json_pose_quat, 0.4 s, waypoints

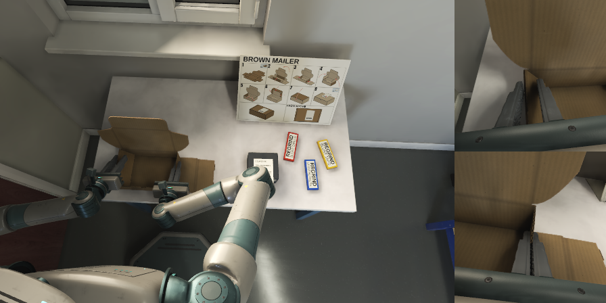R 510 -48 828, 86 -1 -51, 0 -100 0, 2. L 514 177 870, 80 -10 -59, 0 -99 16, 26. Base. Camera 177 -262 1969, 33 1 -94, 4 -100 0
{"right": {"position": [0.510, -0.048, 0.828], "rotation": [0.002, 0.870, -0.001, 0.493], "gripper": 0.002}, "left": {"position": [0.514, 0.177, 0.870], "rotation": [0.071, 0.892, 0.035, 0.446], "gripper": 0.026}, "base": [0.000, 0.000, 0.000]}

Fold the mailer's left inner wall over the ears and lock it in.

{"right": {"position": [0.509, -0.047, 0.827], "rotation": [-0.004, 0.871, 0.006, 0.491], "gripper": 0.000}, "left": {"position": [0.524, 0.175, 0.845], "rotation": [0.000, 0.874, 0.005, 0.486]}}
